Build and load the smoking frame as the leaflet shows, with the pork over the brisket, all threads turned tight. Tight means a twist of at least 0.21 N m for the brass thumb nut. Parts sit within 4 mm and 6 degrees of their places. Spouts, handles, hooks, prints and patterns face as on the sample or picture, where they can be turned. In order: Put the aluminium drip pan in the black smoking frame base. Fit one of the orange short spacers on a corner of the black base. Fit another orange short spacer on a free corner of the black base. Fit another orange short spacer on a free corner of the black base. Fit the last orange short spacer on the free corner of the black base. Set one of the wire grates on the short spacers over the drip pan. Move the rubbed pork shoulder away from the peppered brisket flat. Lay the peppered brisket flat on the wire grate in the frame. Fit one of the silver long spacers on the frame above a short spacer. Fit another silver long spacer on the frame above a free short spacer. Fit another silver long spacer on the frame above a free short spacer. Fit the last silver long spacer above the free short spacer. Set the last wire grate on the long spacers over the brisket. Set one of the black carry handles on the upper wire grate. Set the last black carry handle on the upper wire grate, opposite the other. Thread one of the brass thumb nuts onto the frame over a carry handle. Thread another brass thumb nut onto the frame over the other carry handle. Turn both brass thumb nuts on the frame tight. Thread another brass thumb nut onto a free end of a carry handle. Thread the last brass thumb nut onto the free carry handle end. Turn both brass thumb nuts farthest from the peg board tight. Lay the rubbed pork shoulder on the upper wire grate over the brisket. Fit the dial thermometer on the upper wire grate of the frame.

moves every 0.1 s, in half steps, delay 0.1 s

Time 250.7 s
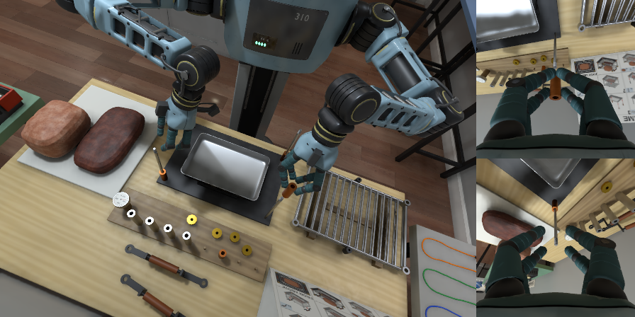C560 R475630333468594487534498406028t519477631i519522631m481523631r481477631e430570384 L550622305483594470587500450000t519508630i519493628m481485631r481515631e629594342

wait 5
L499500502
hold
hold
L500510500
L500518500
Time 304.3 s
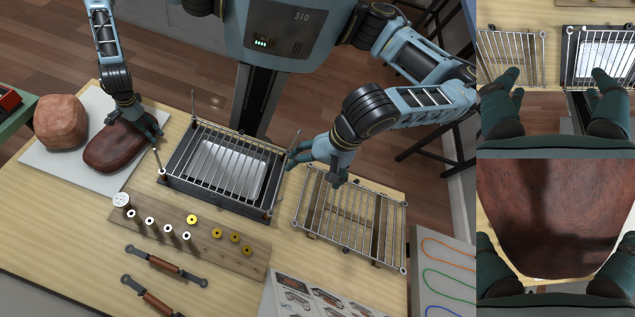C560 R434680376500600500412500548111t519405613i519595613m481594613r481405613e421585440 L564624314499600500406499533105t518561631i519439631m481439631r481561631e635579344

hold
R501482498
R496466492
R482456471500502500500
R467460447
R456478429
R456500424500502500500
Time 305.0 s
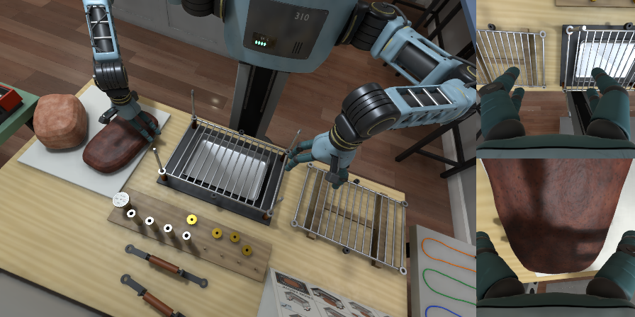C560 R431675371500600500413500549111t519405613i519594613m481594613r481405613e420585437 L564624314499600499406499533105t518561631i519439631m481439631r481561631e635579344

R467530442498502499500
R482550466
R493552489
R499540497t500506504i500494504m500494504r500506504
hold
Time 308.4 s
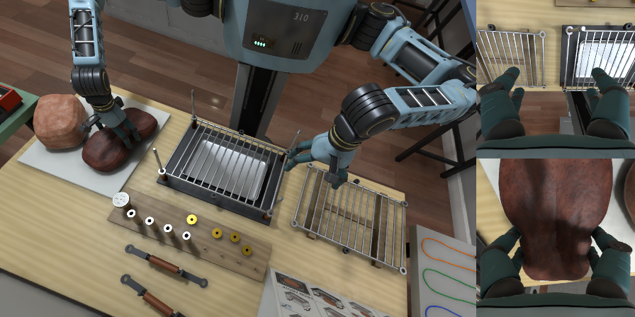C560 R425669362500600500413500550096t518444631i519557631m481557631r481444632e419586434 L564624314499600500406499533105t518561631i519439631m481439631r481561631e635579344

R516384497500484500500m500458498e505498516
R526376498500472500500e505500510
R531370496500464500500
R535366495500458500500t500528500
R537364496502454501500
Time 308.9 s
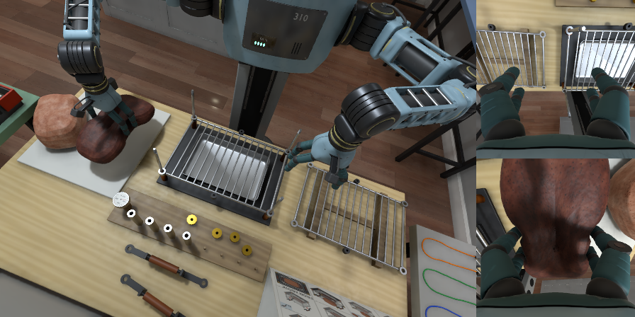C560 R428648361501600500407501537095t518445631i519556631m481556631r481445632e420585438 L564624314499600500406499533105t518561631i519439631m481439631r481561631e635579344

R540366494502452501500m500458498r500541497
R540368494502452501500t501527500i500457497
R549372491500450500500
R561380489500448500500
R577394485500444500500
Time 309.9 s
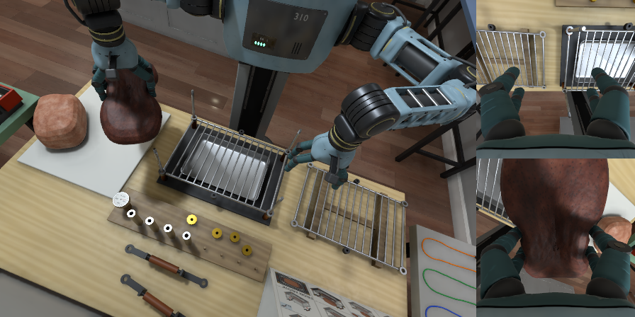C560 R454612355500600500404500471093t518446631i519556631m481556631r481446632e418581417 L564624314499600500406499533105t518561631i519439631m481439631r481561631e635579344

R624508476500452500500
R624516476500452500500
R621526477500452500500
R620536477501452498500
R615546477499452497500
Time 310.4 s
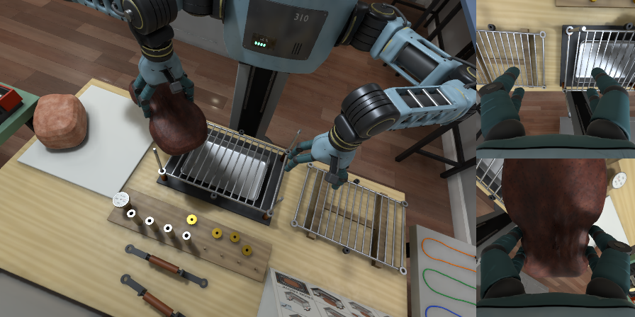C560 R476616350499600500419499442093t518446631i519556631m481556631r481446632e422577398 L564624314499600500406499533105t518561631i519439631m481439631r481561631e635579344

R613552479499452497500
R610558480499452497500
R608560479499454497500
R606560479499454497500e561518411
R606560480499454497500e566516417
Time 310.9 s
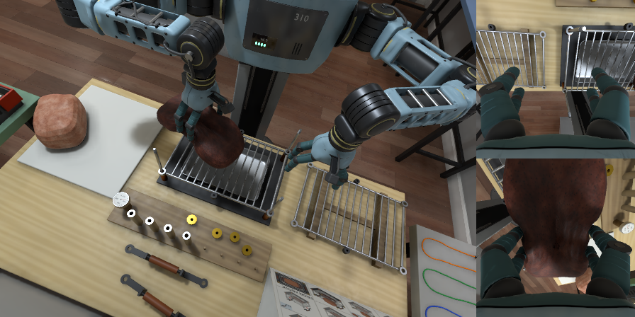C560 R499629345499600501443500418093t518446631i519556631m481556631r481446632e432580380 L564624314499600500406499533105t518561631i519439631m481439631r481561631e635579344

R599560482498456499500e568516424
R590556484498460499500
R565548488498470499500
R540538494
R520522498r500541497
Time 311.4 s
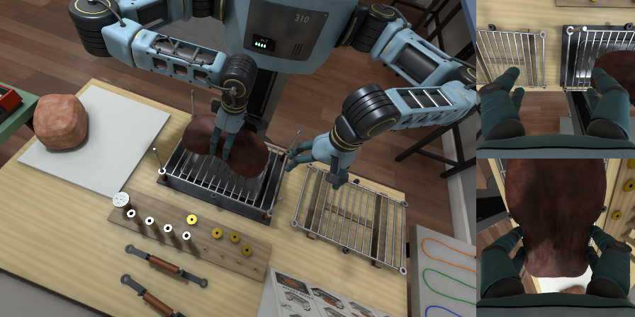C560 R514640342499600501464500407092t518446631i519555631m481556631r481446632e443583368 L565624313499600500406499533105t518561631i519439631m481439631r481561631e635579344

hold
hold
hold
Rm500457497
hold
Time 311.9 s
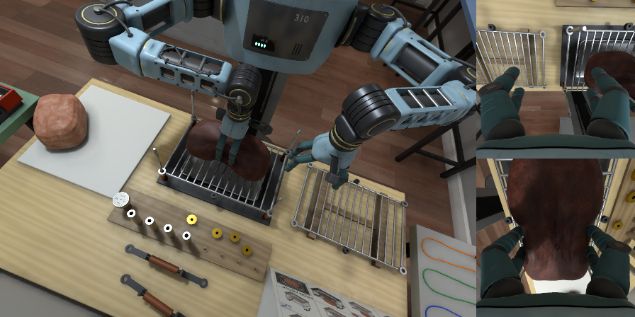C560 R516643342500600500466500406091t518446631i519554632m481556631r481446632e444585367 L564624314499600500406499533105t518561631i519439631m481439631r481561631e635579344

hold
R501498504
R499510504
R499524504
R499536502500498500500
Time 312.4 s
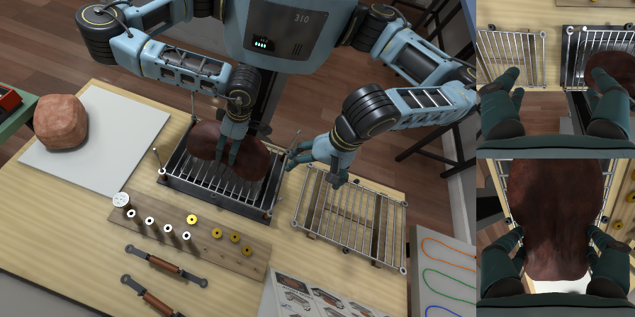C560 R516645342500600500466500406091t518446631i519554632m481556631r481446632e444586367 L564624314499600500406499533105t518561631i519439631m481439631r481561631e635579344

R499542502
R499544502
R501536503
R501534503m500458498r500540497
R501524503t501513502i500475501m500473502r500524501
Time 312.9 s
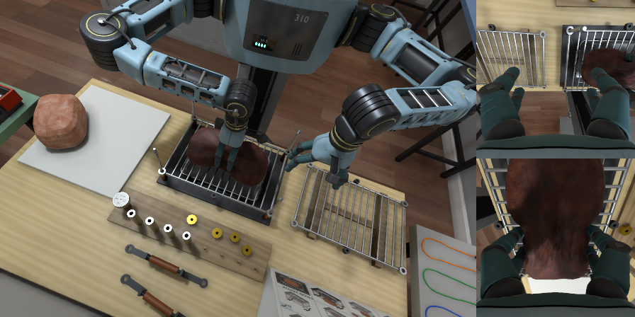C560 R515654341500600500467500406091t518446631i519554632m481556631r481446632e444590367 L564624314499600500406499533105t518561631i519439631m481439631r481561631e635579344

R501514503t501484498i500510499m500509499r500489499
Rt501468488i500533486m500533486r500466486
R503500503t500471484i500530484m500530484r500470484
Rt500479485i500524484m500521485r500477483
R499500502t500491493i500511492m500509492r500490492
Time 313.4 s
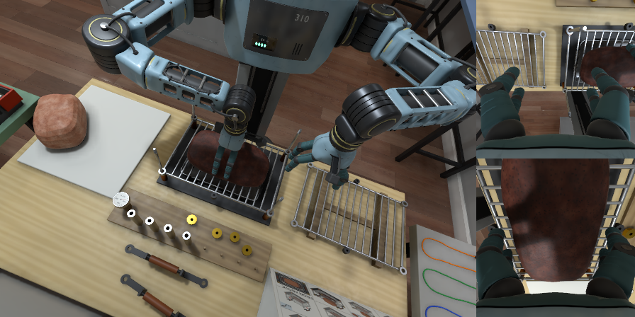C560 R516657341500600500467500406111t519412618i519587619m481588619r481412619e444591367 L565624314499600500406499533105t518561631i519439631m481439631r481561631e635579344

Rt500498499i500502498m500502498r500498498
R499498502r500502501
Rt500501501
hold
hold
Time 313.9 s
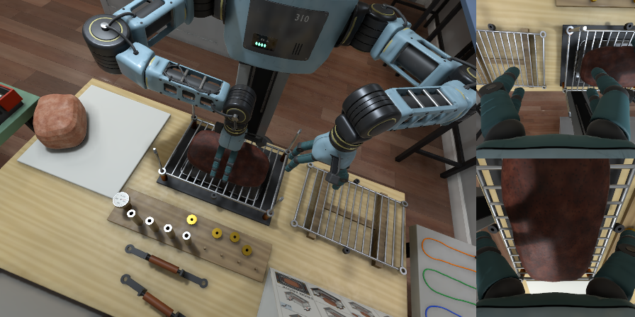C560 R515657341500600500467500406111t519408615i519592614m481593614r481410616e444591367 L565624314499600500406499533105t518561631i519439631m481439631r481561631e635579344

hold
hold
hold
R499500502
R497500503
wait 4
R499484502
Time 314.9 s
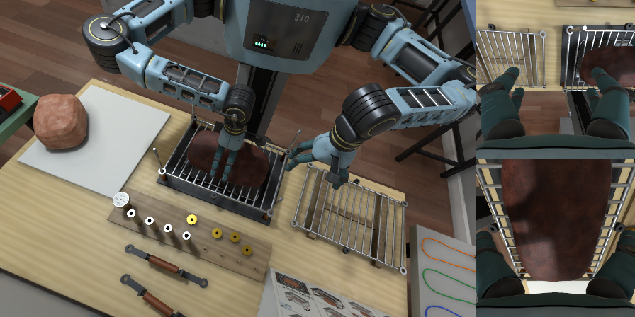C560 R515657342500600500467500406111t519408615i519592614m481593614r481410616e444591367 L565624314499600500406499533105t518561631i519439631m481439631r481561631e635579344

R500466500499500497500e497480501
R502434501496500492500
R504406499494500485500
R508384501490500473500
R511372499489502465500
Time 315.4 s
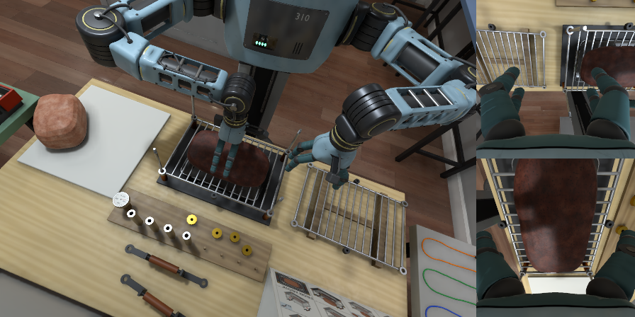C560 R516645341506600497467500406111t519408615i519592614m481593614r481410616e441586369 L565624314499600500406499533105t518561631i519439631m481439631r481561631e635579344

R513370500486502460500
R513376500486500460500
R511398499488500466500e468476538
R508426501491500476500
R506454500
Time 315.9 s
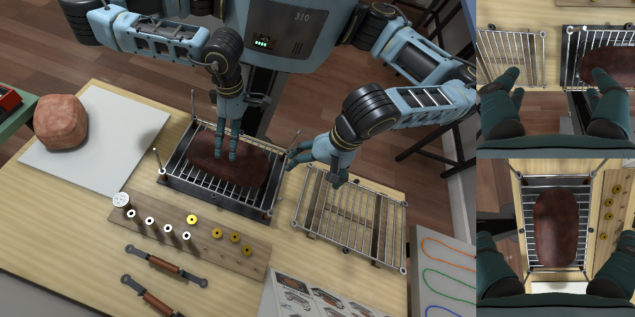C560 R518623341529595489466500406111t519408615i519592614m481593614r481410616e433581377 L564624314499600500406499533105t518561631i519439631m481439631r481561631e635579344

R504478501498500493500
hold
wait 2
Rm500499500r500498498
Rt500504503i500496503m500496503r500501501
Rt500512509i500488509m500488509r500509507
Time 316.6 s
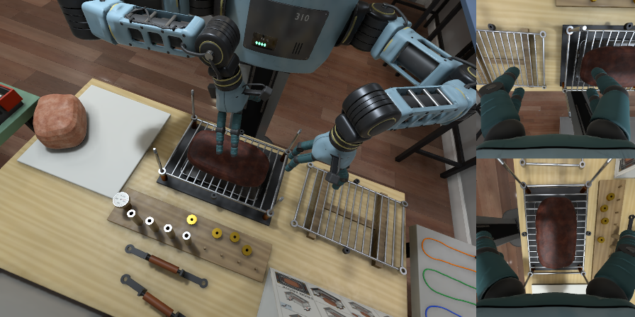C560 R519621341532594488466500406111t519408615i519592615m481592615r481410617e433581378 L564624314499600500406499533105t518561631i519439631m481439631r481561631e635579344

Rt500520513i500480513m500480513r500518512
Rt500521512i500478513m500478513r500521513
Rr500516509
Ri500491505
Rm500496502
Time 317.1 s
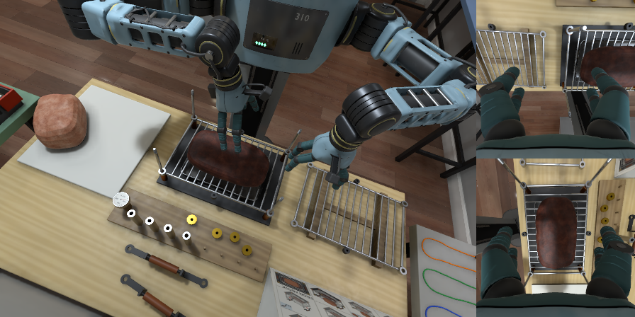C560 R519621340532594488466500406111t519432630i519569630m481569630r481431630e433581378 L564624314499600500406499533105t518561631i519439631m481439631r481561631e635579344

Rt500501501i500498501
R500498500t500507500i500493500m500492500r500507500
R496502492501496504500t500513500i500487500m500487500r500513500
R491510478503490509500t500512500i500488500m500488500
R480522453506478521500t500512500i500489500m500488500r500511500
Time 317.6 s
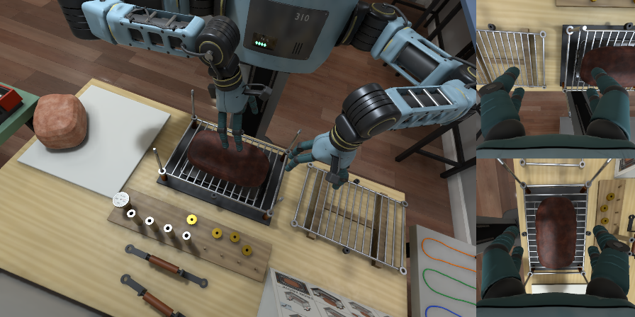C560 R519621340531594489467500406098t519443631i519558631m481558631r481442631e433581378 L564624314499600500406499533105t518561631i519439631m481439631r481561631e635579344

R470532427509468530500t500512500i500489500m500488500r500511500
R460542404508458540500t500512500i500489500m500488500r500511500
R455550390508452547500t500512500i500489500m500488500r500511500
R452552385504450552500t500512500i500489500m500488500r500511500
R450554384499448552500t500512500i500489500m500488500r500511500e586488438
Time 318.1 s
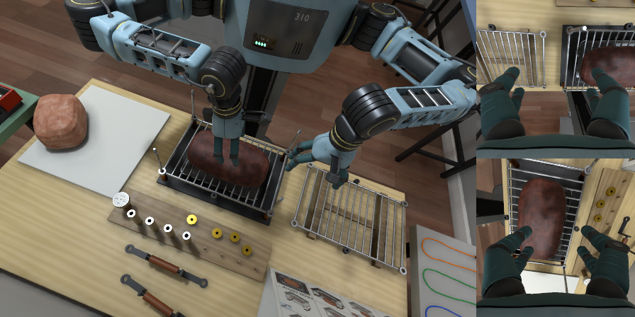C560 R512628324512599499490500401064t519461631i519542631m481541631r481457631e444581367 L564624314499600499406499533105t518561631i519439631m481439631r481561631e635579344

R450554384495448553500t500512500i500488500m500488500r500511500
R448554384490448554500t500510500i500488500m500488500r500512500
R446554383488448555500t500505500i500489500m500495500r500512500
R446554383484448554500t500503500i500494500m500495500r500506500
R449552388481450551500t500501500i500498500m500499500
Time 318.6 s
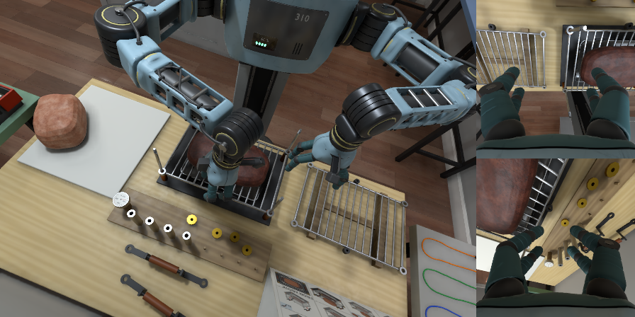C560 R501639302478597495523500403033t519476631i519526632m481526631r481474632e460581357 L565624314499600499406499533105t518561631i519439631m481439631r481561631e635579344

R454548398481452544500t500505499i500494498m500493498r500506498
R462538418482460536500t500501500i500498500m500499500r500502500
R472528440485470527500m500498500r500502500
R482516465
Rt500499500
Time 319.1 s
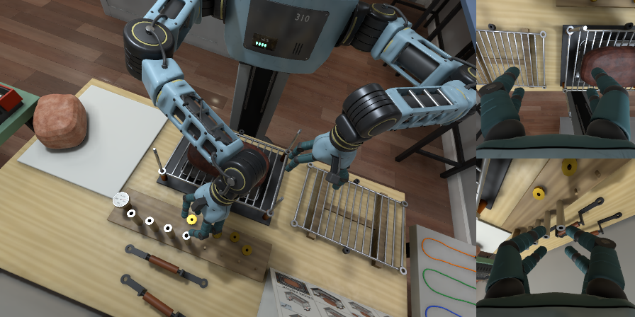C560 R493647284458588478548501412028t519478631i519523631m481523631r481477631e468584355 L565624314499600500406499533105t518561631i519439631m481439631r481561631e635579344

hold
hold
hold
R499512502
R499526502e509508497
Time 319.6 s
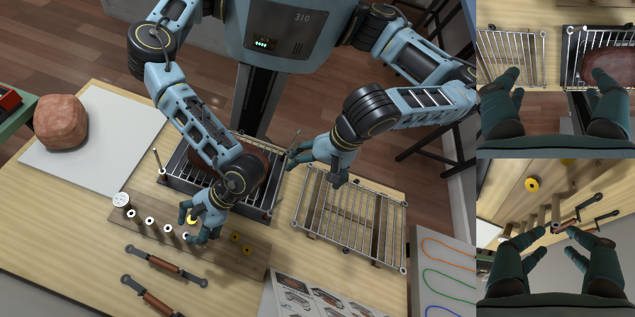C560 R493647282457587475550500414029t519478631i519523631m481522631r481478631e469584354 L565624314499600500406499533105t518561631i519439631m481439631r481561631e635579344

R499554502
R499574502499498502500
R501580503
R499570502
R499546502
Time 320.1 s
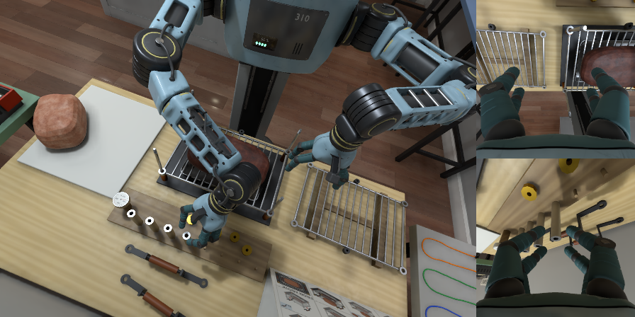C560 R493659282456586475551500414029t519478631i519523631m481522631r481478631e471590354 L565624314499600500406499533105t518561631i519439631m481439631r481561631e635579344

R499528502t500506500i500493500m500494500r500506500
Rt500504500i500497500m500498500r500503500
R499506502t500505499i500492498m500493498r500508498
Rt500505500i500494500m500495500r500505500
Ri500495500
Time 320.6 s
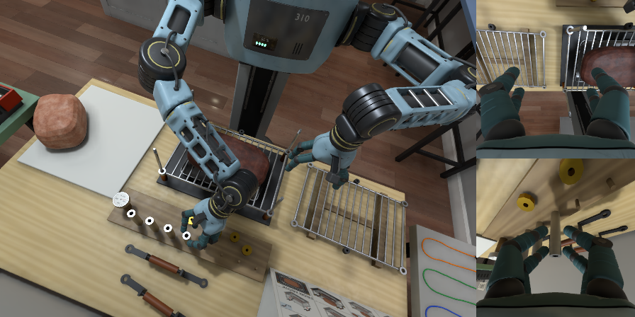C560 R493664282456586474551500414018t519483631i519517631m481517630r481483631e472592354 L565624314499600500406499533105t518561631i519439631m481439631r481561631e635579344

Rt500504501i500496501m500502501r500498501
R499500504t500501500i500499500m500499500r500502500
Rt500503499i500495498m500494498r500507498
Rt500504498i500493497m500491497r500510497
R499496502t500505498i500492497m500490497r500510497
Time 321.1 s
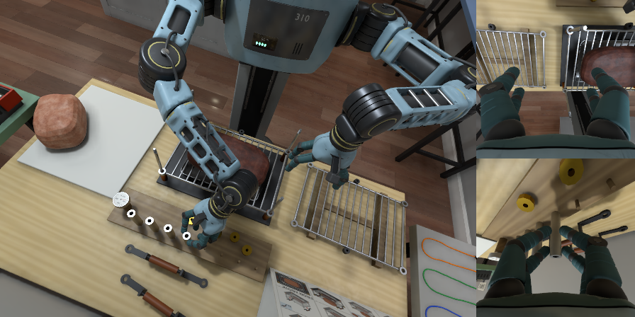C560 R493664282456586474551500414005t519489630i519510630m481516631r481485631e472592354 L565624314499600500406499533105t518561631i519439631m481439631r481561631e635579344

R499484504
R500466506498504499500i500497499r500509497
R501444528498518499500
R504426556500536500500e485462501
R508416585500554500500e480456504
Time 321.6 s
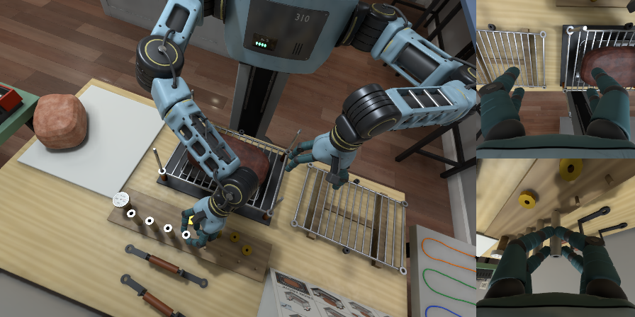C560 R493659284456586476547499412000t519491629i519506628m481516631r481485631e470589354 L565624314499600500406499533105t518561631i519439631m481439631r481561631e635579344

R509412606500568500500e480458504
R511414620502576501500e479464506 Le496496499
R509414623502580501500e481460506
R509414625502582501500e482446509
R509412625502582501500e483426513
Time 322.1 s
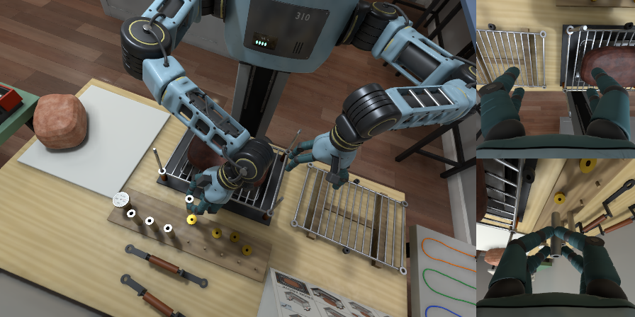C560 R495643304450587496505499400000t519492629i519506628m481516631r481485631e465580356 L565624314499600500406499533105t518561631i519439631m481439631r481561631e635578344

R508412627502584501500e485406520
R508412627504584501500e484398528
R506414628504584501500e480392540
R503416630504584501500e473400548
R496422632504586501500e456420555
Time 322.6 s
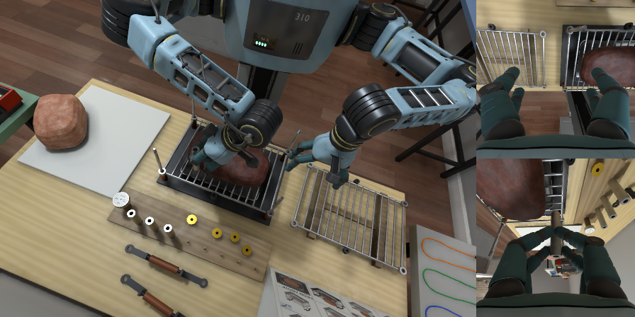C560 R496627328456587522454499411000t519492629i519506628m481516631r481485631e460561362 L565624314499600500406499533105t518561631i519439631m481439631r481561631e635578344

R489428635502588501500e436442565
R477438638503588499500e416462575
R468446639503586499500e403476588
R457454642504586499500e394490604
R451462642504584499500
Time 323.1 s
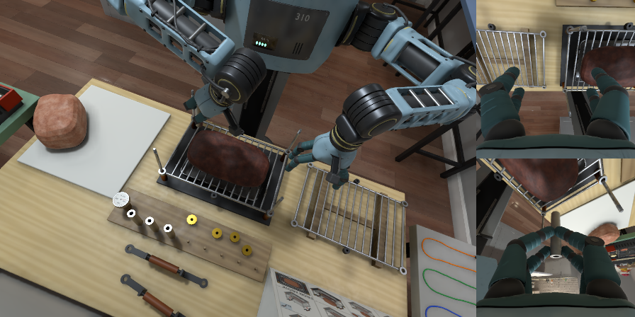C560 R493615353475587542414499449000t519492629i519506628m481516631r481485631e444552377 L565624314499600500406499533105t518561631i519439631m481439631r481561631e635578344

R451468635504580499500
R455476622504572501500
R466492594504554501500
R479508563504536501500
R491514533
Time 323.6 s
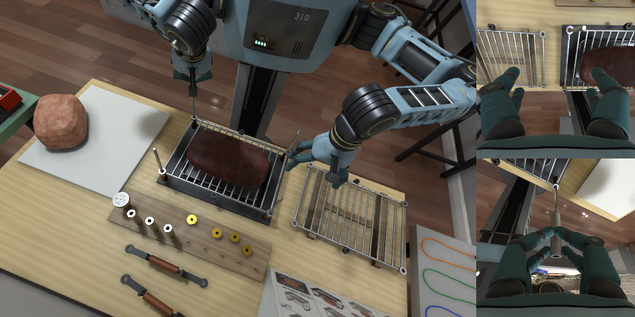C560 R485611376497587549400500494000t519492629i519506628m481516631r481485631e427558398 L564624314499600500406499533105t518561631i519439631m481439631r481561631e635578344

hold
hold
R501500504
hold
hold
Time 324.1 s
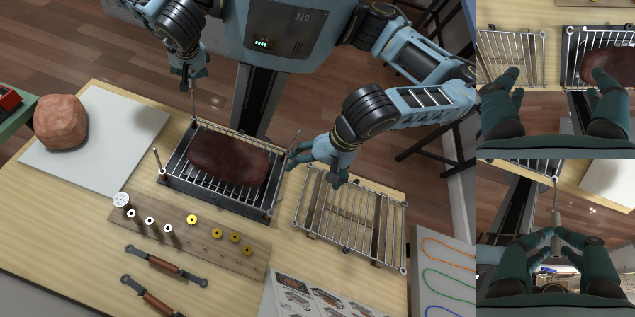C560 R484613379499586551400500499000t519492629i519506628m481516631r481485631e426560400 L564624314499600500406499533105t518561631i519439631m481439631r481561631e635578344

R502508501
R503516499498500499500
R503524499
R502524501
R501522503
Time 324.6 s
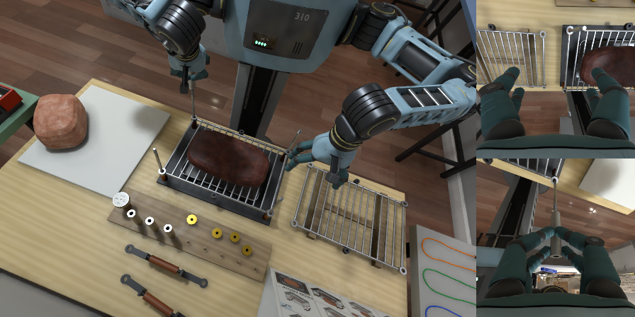C560 R484615379499587550400500499000t519492629i519506628m481516631r481485631e426561399 L564624314499600500406499533105t518561631i519439631m481439631r481561631e635578344

R501518503
R501512503
hold
hold
hold
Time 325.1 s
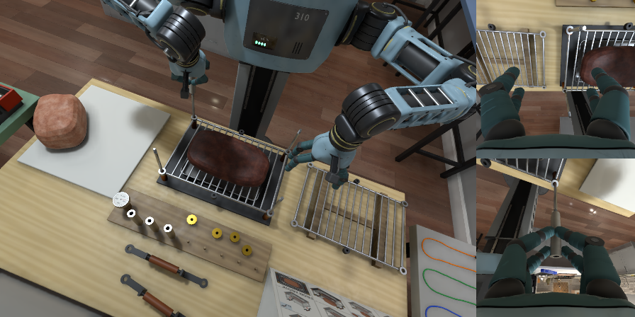C560 R484618379500587550400500499000t519492629i519506628m481516631r481485631e425562399 L564624314499600500406499533105t518561631i519439631m481439631r481561631e635578344

hold
R499512502
R499528502
R501558503
R502584501
R502606501
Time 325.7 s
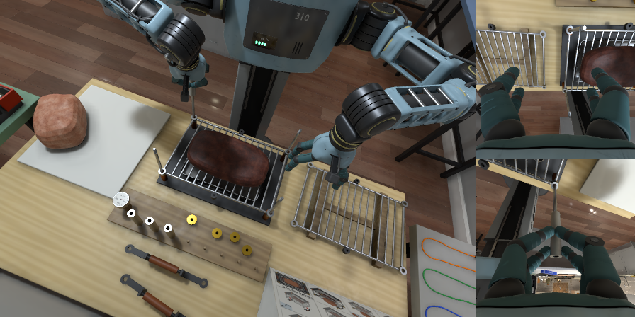C560 R484623379500587550400500499000t519492629i519506628m481516631r481485631e425564398 L564624314499600500406499533105t518561631i519439631m481439631r481561631e635578344

R501614503e499546470
R501608503e499548472
R501594503e497550478
R501570503e499542483
R501546503i500499500e499532489
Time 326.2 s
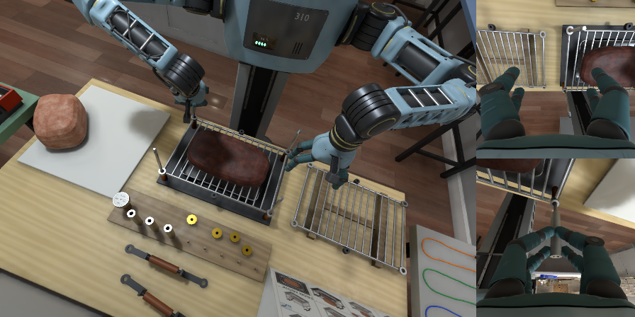C560 R484644379499586551400500499000t519492629i519506628m481516631r481485631e425573392 L564624314499600500406499533105t518561631i519439631m481439631r481561631e635578344

R501524503t500497501i500503501m500495498r500505498e497520497
Rt500491501i500511502m500501499r500498499
Rt500487502i500516502m500506500r500493500
Rt500489501m500506500r500493500
Rr500494500
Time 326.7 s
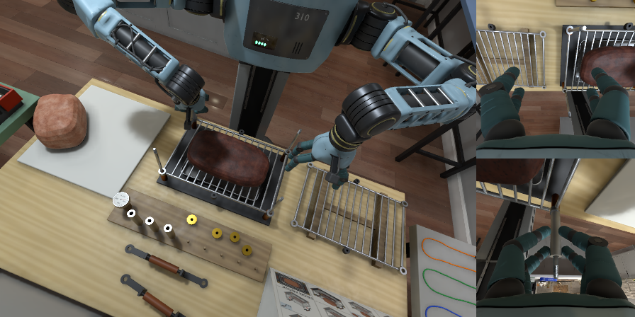C560 R484648379500587550400500499019t519481631i519517631m481519631r481481631e425575392 L564624314499600500406499533105t518561631i519439631m481439631r481561631e635578344

Rr500497500
Rr500499500
hold
R500496500
R501484492
R499472478
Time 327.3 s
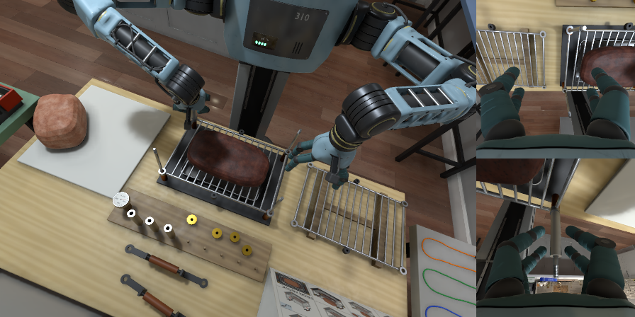C560 R484648378500587550400500499029t519477631i519522631m481523631r481477631e425575392 L564624314499600500406499533105t518561631i519439631m481439631r481561631e635578344

R487466449
R474468420
R458478391500502500500
R449488375497506501500e524490460
R441494367493512502500e527492456
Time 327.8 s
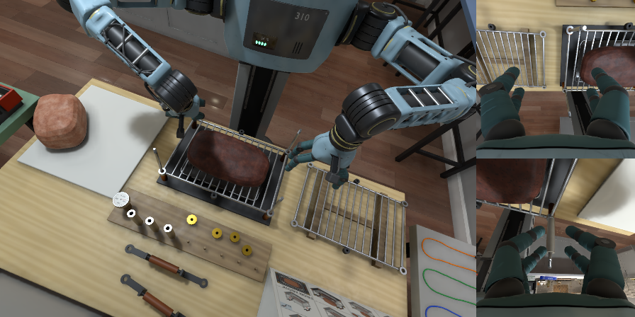C560 R479643363500587550400500500029t519477631i519522631m481523631r481477631e427573388 L564624314499600499406499533105t518561631i519439631m481439631r481561631e635578344

R438498363487522502500e526494460
R437498361480536504500e518500472
R436498363473550506500e513502479
R436498363468562508500e513500481
R436498363465568511500e515496480
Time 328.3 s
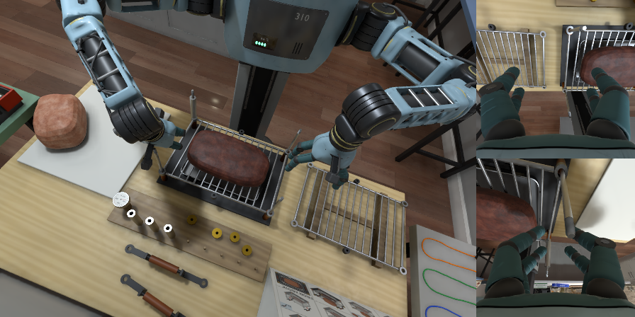C560 R467643336509592539403500524029t519477631i519522631m481523631r481477631e431572382 L564624314499600499406499533105t518561631i519439631m481439631r481561631e635578344

R437498361465572516500
R437498361465574518500
R437498361467574523500
R438500363468572525500
R443498369472570527500
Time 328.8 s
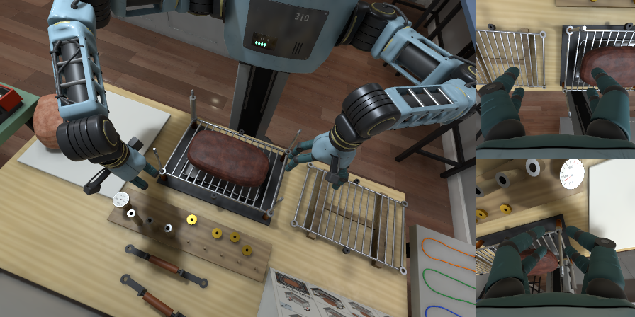C560 R455643309511598514425499566029t519477631i519522631m481523631r481477631e436573376 L564624314499600499406499533105t518561631i519439631m481439631r481561631e635578344

R448500379475564525500
R461508409480548521500e556510447
R476516439487532515500
R487516470492518510500
R494510487
